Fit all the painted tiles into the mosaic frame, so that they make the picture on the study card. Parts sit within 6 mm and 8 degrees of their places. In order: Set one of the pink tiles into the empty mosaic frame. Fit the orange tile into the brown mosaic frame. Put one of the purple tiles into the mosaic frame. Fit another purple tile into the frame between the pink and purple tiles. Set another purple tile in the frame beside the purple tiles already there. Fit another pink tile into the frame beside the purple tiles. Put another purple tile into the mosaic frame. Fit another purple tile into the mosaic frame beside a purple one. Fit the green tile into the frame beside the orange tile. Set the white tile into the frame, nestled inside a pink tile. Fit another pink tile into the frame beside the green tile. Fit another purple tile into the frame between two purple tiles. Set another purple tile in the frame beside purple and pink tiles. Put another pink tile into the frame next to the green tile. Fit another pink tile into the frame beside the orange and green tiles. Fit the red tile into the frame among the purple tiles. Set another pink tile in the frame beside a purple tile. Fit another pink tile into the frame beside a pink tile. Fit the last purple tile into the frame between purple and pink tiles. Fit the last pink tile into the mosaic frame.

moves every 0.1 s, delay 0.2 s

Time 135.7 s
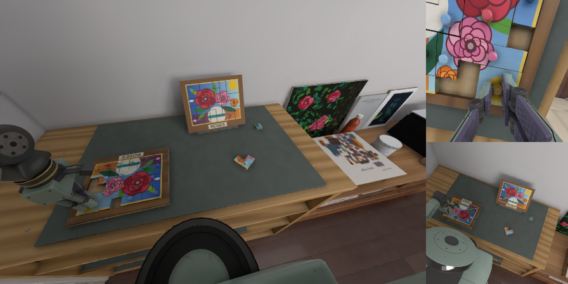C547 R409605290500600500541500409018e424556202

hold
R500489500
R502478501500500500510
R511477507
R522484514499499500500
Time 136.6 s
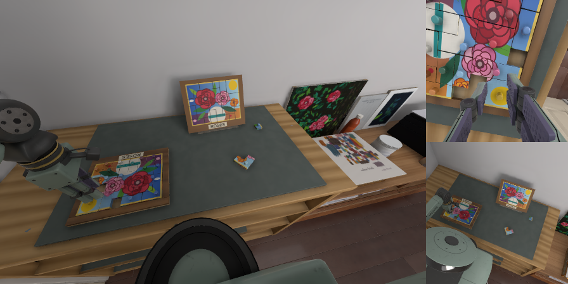C547 R421596298500600500542500409028e422547211

R555499534500499499500e485496547
R554500534e485500552
R555501534501499499500e487504559
R555500534e493500563
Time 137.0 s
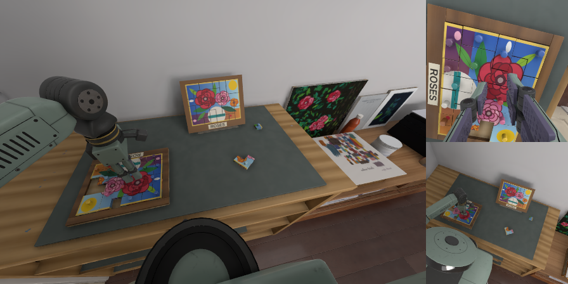C547 R445595313500600499543500410028e417542231

R555500534501499499500e497503567
R555500535e504501569
R554501534500499500500e509505571
R556501535500499500500e517500570
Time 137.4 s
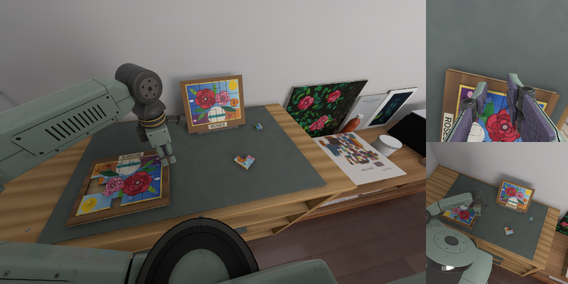C547 R469595327500600500544500410028e415543259

R555502534501499499500e523500565
R556502534501499499500e527507565
R554502534e532505559
R554502534501499499500e538498553
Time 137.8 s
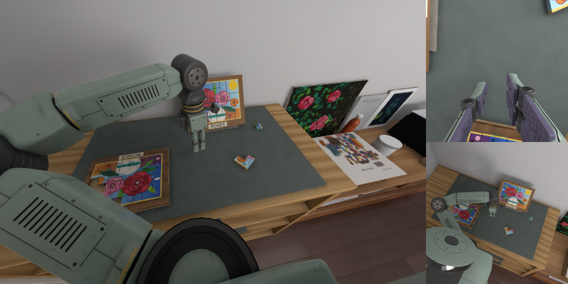C547 R492595342500600499546500411028e425544289

R554502534
R554503534501499500500
R555504535
R554503535501499499500
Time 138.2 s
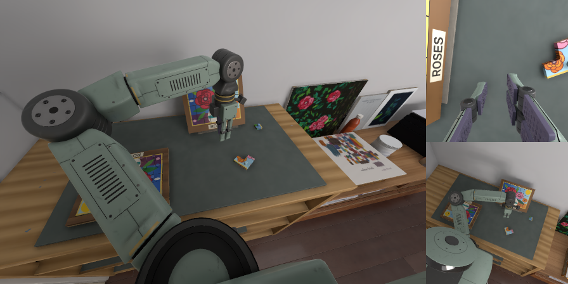C547 R516596357500600499547499412028e443543311

R552503534
R549503532
R545504529501499500500
R539504526
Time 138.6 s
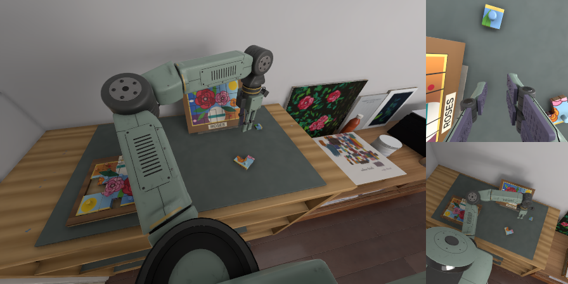C547 R539598371500600499548499412028e466544326

R527503519
R516501512
R506500507
hold
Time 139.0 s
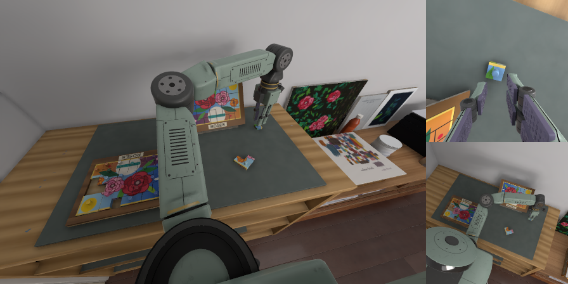C547 R554599380499600499549499413028e480546331

R499501501
hold
R500501500
R500507500
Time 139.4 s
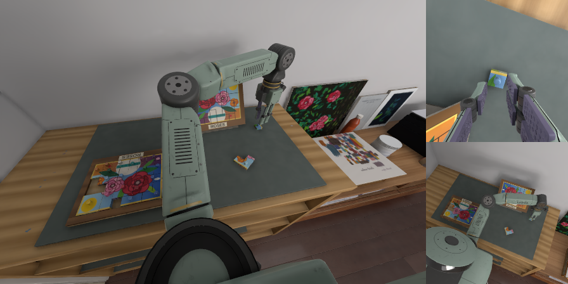C547 R555599381500600500549500413028e481546331

R500514501
R500516501
R500514500500500500472
R500509499
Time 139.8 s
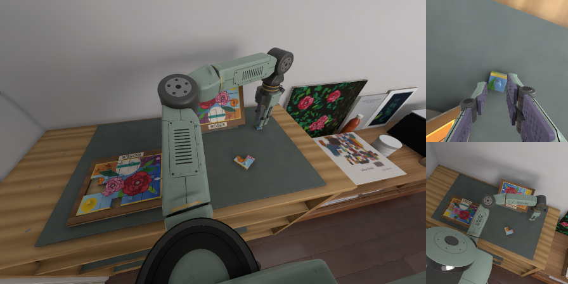C547 R555604382500600500549500413028e480548332

R500505500
hold
hold
hold
